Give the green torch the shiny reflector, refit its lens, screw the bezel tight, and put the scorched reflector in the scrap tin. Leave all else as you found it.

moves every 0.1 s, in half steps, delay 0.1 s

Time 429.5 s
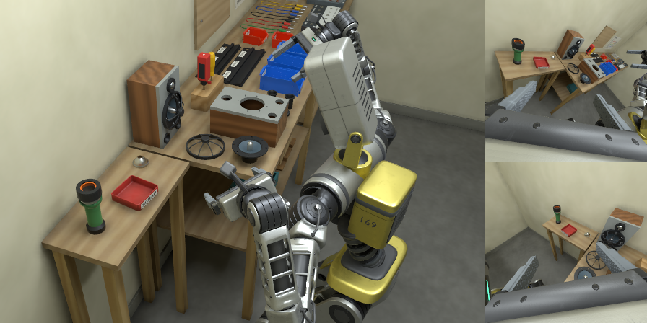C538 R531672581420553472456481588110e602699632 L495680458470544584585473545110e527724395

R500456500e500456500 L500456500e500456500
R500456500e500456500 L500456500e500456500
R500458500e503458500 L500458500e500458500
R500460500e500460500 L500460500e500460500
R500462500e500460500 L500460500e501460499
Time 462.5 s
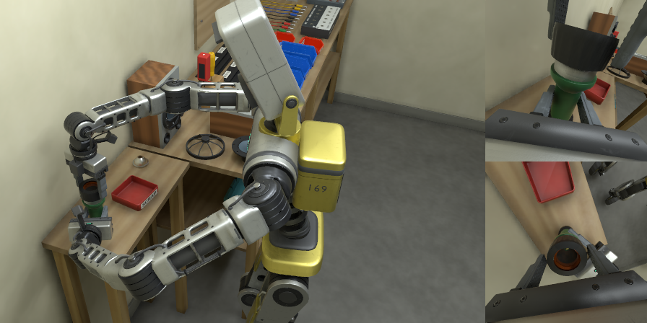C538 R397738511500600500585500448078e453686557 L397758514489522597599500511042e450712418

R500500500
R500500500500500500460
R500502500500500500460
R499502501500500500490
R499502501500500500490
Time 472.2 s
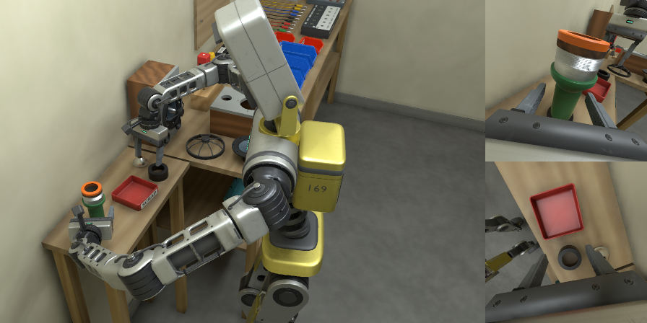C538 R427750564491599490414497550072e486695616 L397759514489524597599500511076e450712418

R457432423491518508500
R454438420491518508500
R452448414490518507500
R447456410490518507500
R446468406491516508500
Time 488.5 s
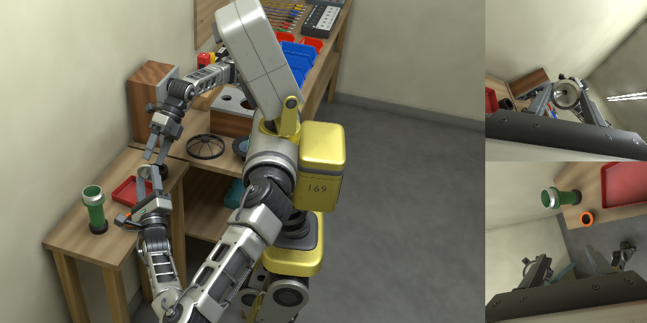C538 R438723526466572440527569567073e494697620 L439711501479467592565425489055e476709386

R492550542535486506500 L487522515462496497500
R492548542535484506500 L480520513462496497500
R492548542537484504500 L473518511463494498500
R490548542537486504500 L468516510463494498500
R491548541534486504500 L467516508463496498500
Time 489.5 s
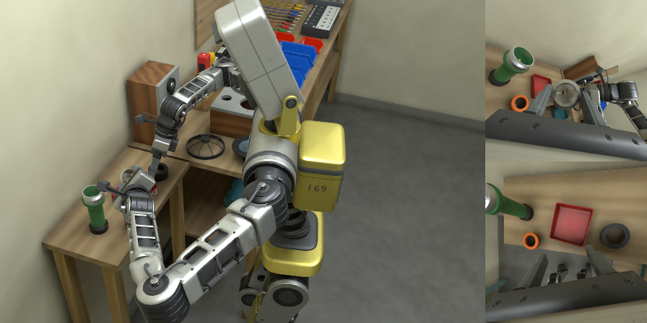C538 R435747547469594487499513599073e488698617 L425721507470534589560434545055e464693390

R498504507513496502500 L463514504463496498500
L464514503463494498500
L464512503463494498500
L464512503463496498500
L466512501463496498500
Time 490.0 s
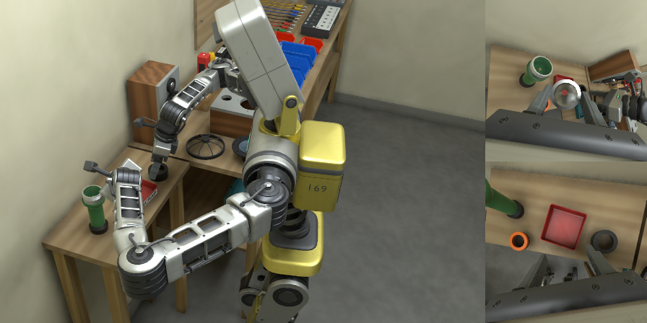C538 R434748549468595498494500600073e485697615 L415724508468563571556452568055e454684400

L470510500463494498500
L477508499463494498500
L480508496463494498500
L483508496462496497500
L487506495463496498500
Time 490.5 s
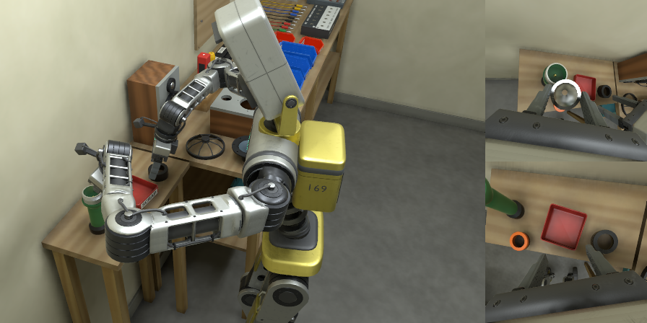C538 R434748549468595498494500600073e485697615 L408727508467583544552478582055e446675415

L492504494463496498500e486466562
L495502494472496499500
L496500498486498499500
L499500499
hold
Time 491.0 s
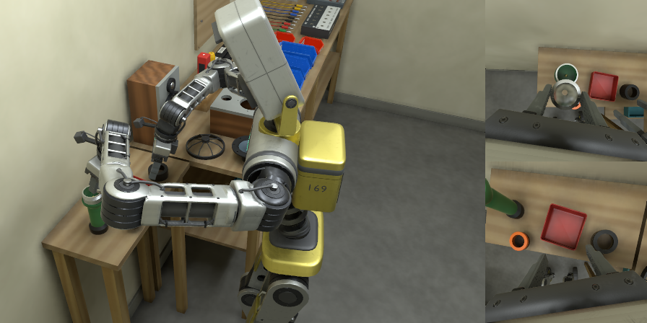C538 R434748549468595498494500600073e485698615 L406728507467593519549500587055e443669428

hold
hold
hold
hold
L488500505
L477502513
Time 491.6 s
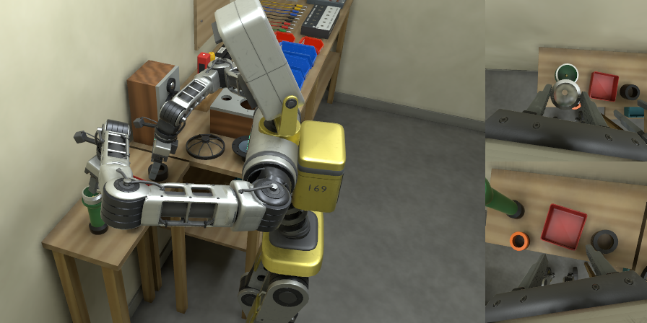C538 R434748549468595498494500600073e485698615 L406728507467593519549500587055e443669427

L465504521
L461508522
L469516517
L483524511
L493528504
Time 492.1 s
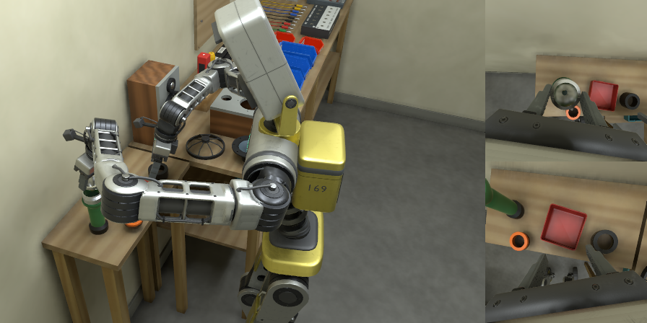C538 R434748549468595498494500600073e485698615 L397731512467593519549500587055e441671434

L497526500
L500522500
L501518499
L500514500
L499510499
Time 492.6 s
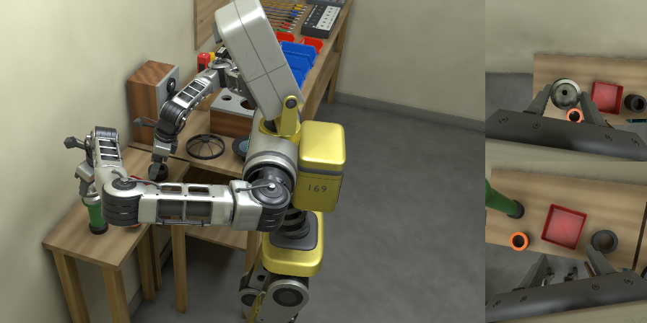C538 R434748549468595498494500600073e485698615 L397737512467593519549500587055e440675435

L500506500
L500502500500500500513
hold
hold
hold
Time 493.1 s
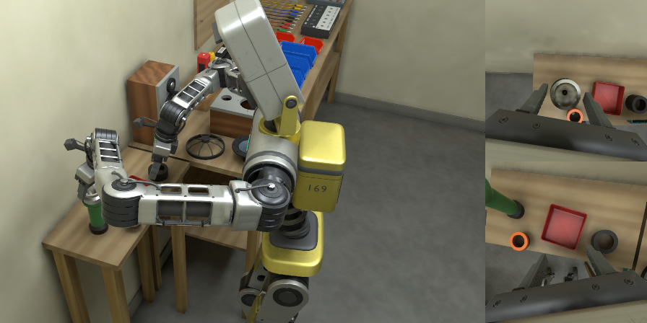C538 R434748549468595498494500600073e485698615 L397738512467593519549500587068e440676435

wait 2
R495504486500492500500 L500488500
R490510468500486500500 L501474499500500500508e503480497
R481518444500484500500 L509464495501500501500
R475524425500484503500e447514448 L520460490504504504500
R471526412500484503500 L539470481511510509500
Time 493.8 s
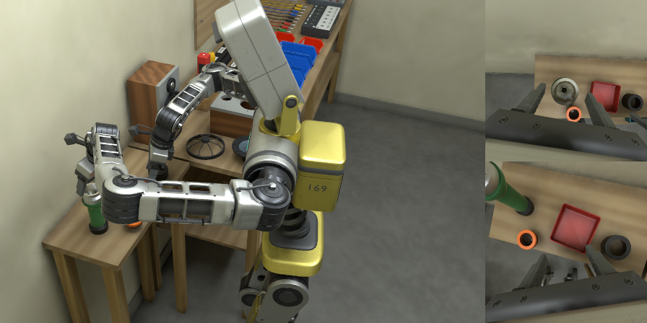C538 R431751540468595495484500599073e480699610 L398732511466592520550500587076e441672434

R470526411500484503500 L554484473518516514500
R471528412499482501500 L560500467520520517500
R473526419499482501500 L552510468522520518500
R480518437500484503500 L532524476523520517500
R486512458500486503500 L511534485522522515500
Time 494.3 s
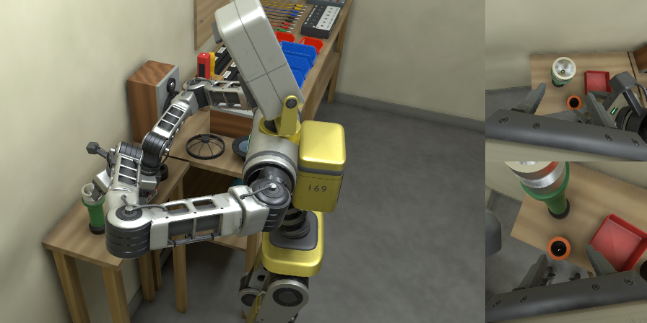C538 R424758518468594489469500595073e467704593 L411730504458581541563494577076e447674414

R492506480499490501500 L493542493520522517500
L482544495522520518500
L478546496522520518500
L476548495522522518500
L478548496523522517500
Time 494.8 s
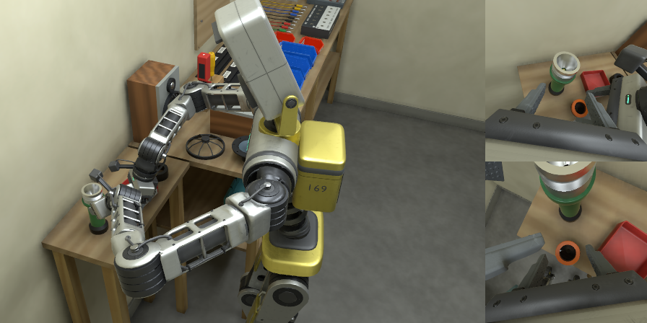C538 R422759514468594487463500593073e465705589 L408742502457564564578491561076e453686401

L478546496523520517500
L478544496522520518500
L479540498523520519500
L485530498523520519500
L490522498522520518500
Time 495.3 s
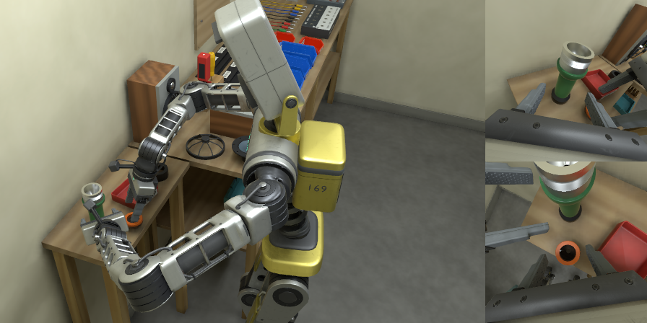C538 R422759514468594487463500593073e465705589 L402754501463542583590495543076e455696400

L494512500520520517500
L499508501519518515500
L499504501512510508500
hold
L500498500
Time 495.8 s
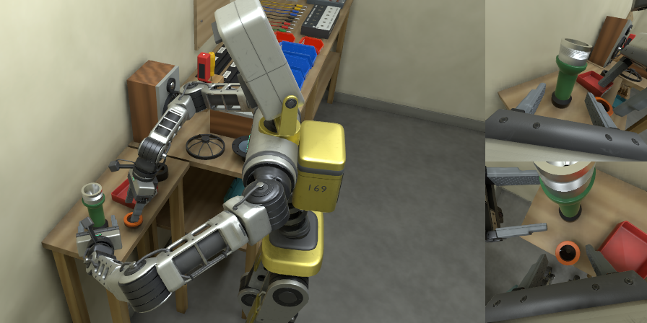C538 R422759514468594487463500593073e465705589 L401757501471524593595500530076e454702404

L500498500500500500500
hold
L500500500
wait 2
R500514500
R500528500
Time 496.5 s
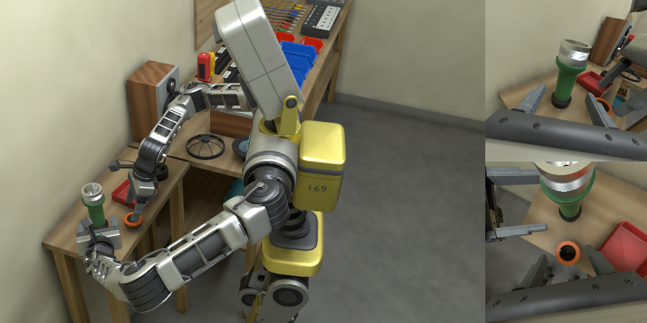C538 R422759514468594487463500593073e465705589 L401757501471524593595500530076e454702404

R500534500
R500530500
R500524500
R500516500
hold
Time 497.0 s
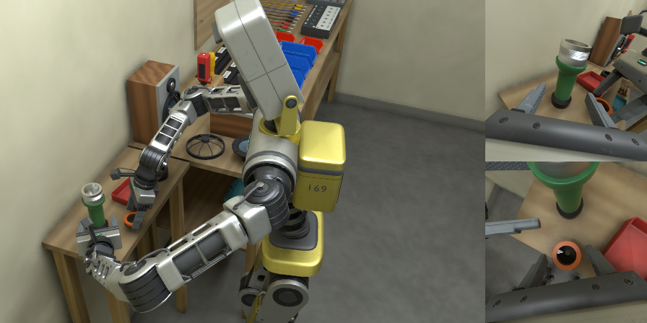C538 R422767514468594487463500593073e466709588 L401757501471524593595500530076e454702404

hold
R500500500500500500479
hold
hold
hold
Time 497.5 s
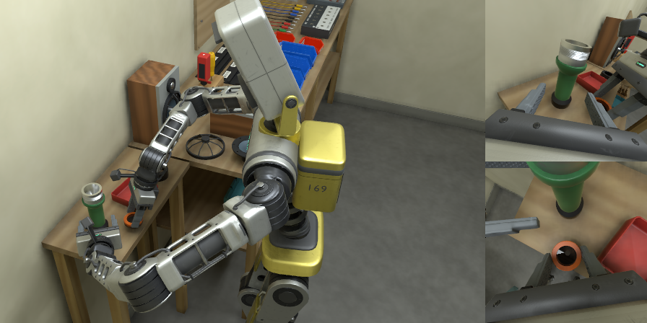C538 R422768514468594487463500593055e466709588 L401757501471524593595500530076e454702404

hold
R500500500500500500496
hold
hold
R500492500
R500484500
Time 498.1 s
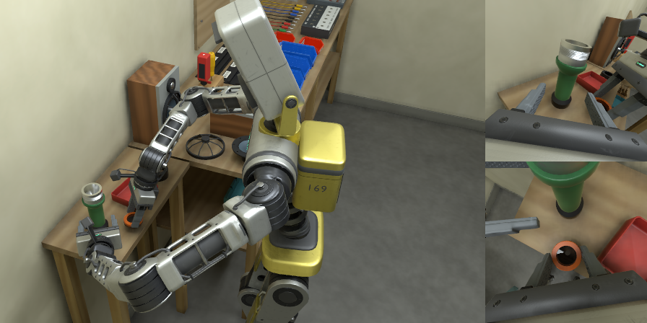C538 R422768514468594487463500593055e466709588 L401757501471524593595500530076e454702404

R500472500
R500460500
R496440501e490464504
R493422501500502500500
R489404499
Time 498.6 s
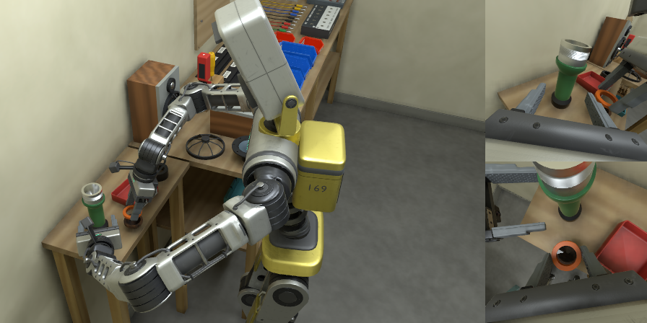C538 R422758514468594487463500593055e465705589 L401757501471524593595500530076e454701404

R489394499500504500500
R484390501
R477398502500502500500
R460432501501502499500
R446470503500504500500
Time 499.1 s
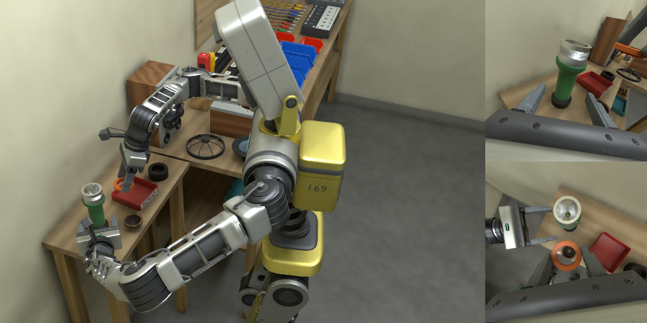C538 R418731514467594488466500594055e461691588 L401757501471524593595500530076e454701404

R448502502500504500500
R459518502
R477518502
hold
hold
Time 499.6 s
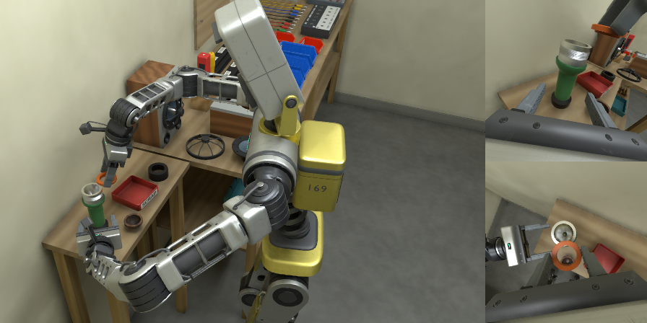C538 R407730515468594489468500595055e459690583 L401757501471524593595500530076e454701404

hold
R500500500500502500500
hold
hold
R486500494
